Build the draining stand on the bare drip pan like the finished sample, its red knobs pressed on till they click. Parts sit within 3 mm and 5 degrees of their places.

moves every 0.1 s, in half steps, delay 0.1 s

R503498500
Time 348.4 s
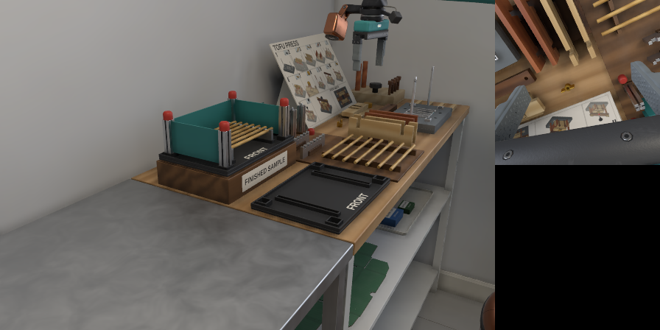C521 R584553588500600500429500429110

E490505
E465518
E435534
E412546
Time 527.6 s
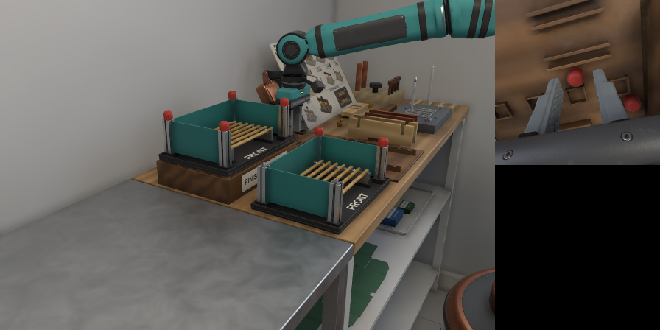C521 R528595565500600500444500417034

hold
hold
hold
hold
R503512501498500501500
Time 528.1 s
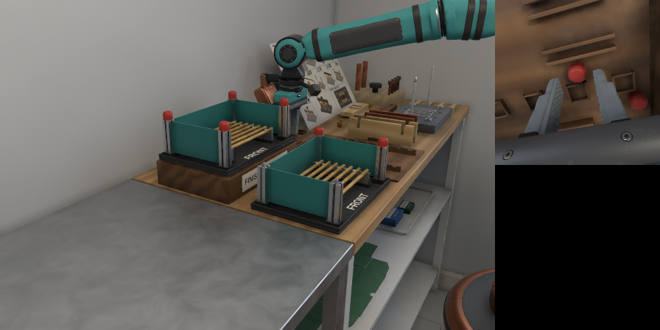C521 R527597566500600500444500417034

R504526502
R504538502
R503540501
R503528501
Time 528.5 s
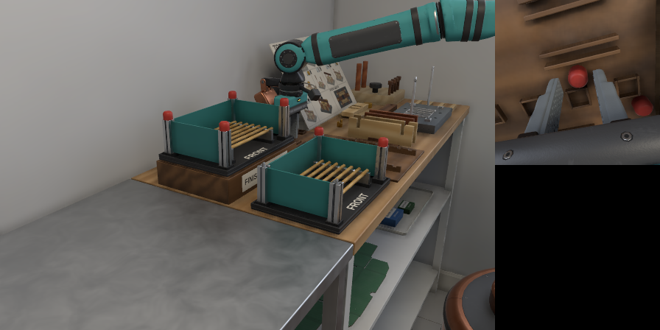C521 R527601567500600500444500417034

R502514499
hold
hold
R503498501500500500466
hold
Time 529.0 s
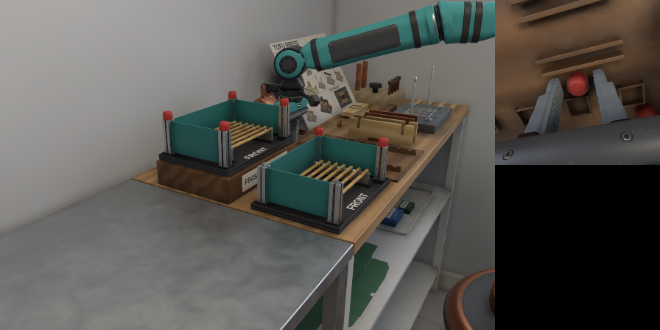C521 R527604567500600500444500417034

hold
hold
R503494501
R502480499
R502458499
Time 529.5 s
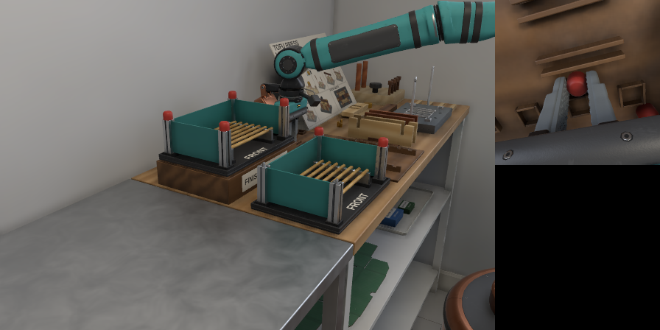C521 R527604567500600500444500417021

R502424499
R503392501
R504368499
R504354499
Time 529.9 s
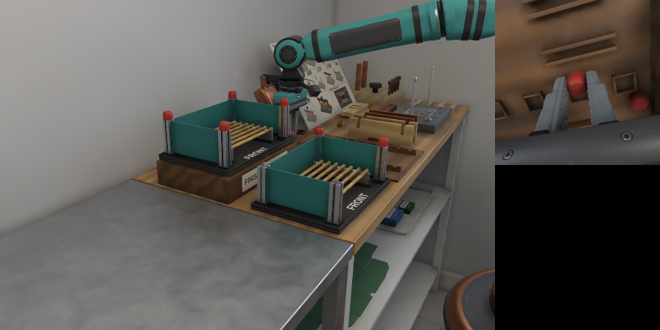C521 R527595567500600500444500417021

R508350490500504500500
R511356480500508500500
R521382459500514500500
R528416439500522500500
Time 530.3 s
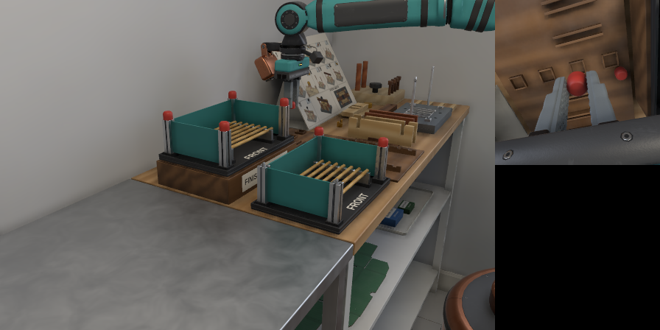C521 R528573566500600500443500418021

R534456411500532500500
R534484387500540500500
R526504370500546500500
R515512365499550499500
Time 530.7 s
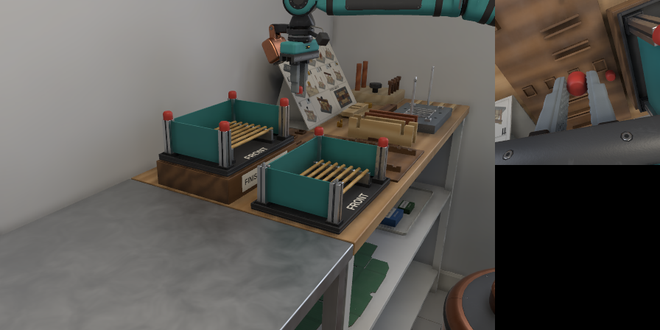C521 R532563554500600500431500427021

R499516366499552499500
R486518368497554500500
R477518369499554502500
R467518371499554502500
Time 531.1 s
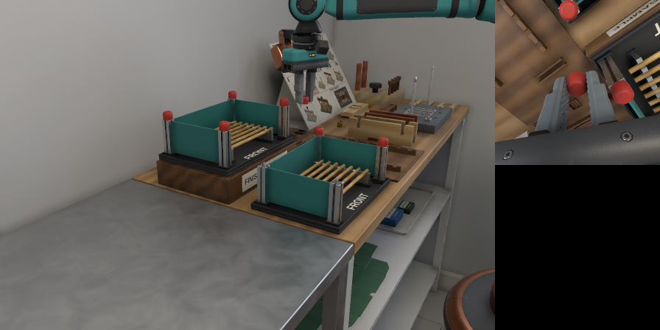C521 R532566533500600500414500449021

R459516372500554500500
R450516374500554500500
R447516373498552499500
R444518375498552500500
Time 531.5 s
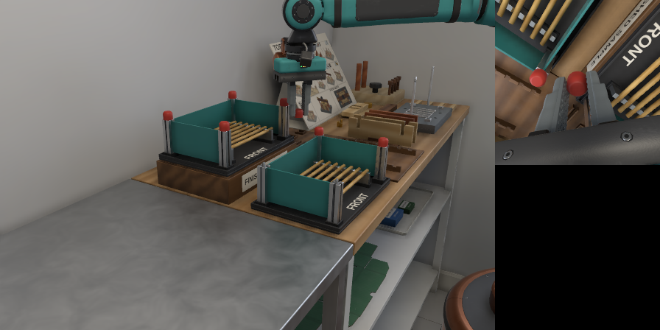C521 R526569513500600501403500476021

R445516375498552502500
R444518376500554502500
R444516374500554502500
R445516376500554500500
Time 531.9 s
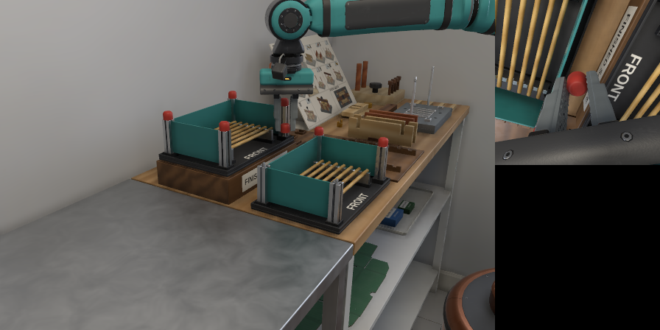C521 R517572494500600500400500504021

R449514387498548500500
R455514403498542500500
R469516430498530501500
R481518454498520501500
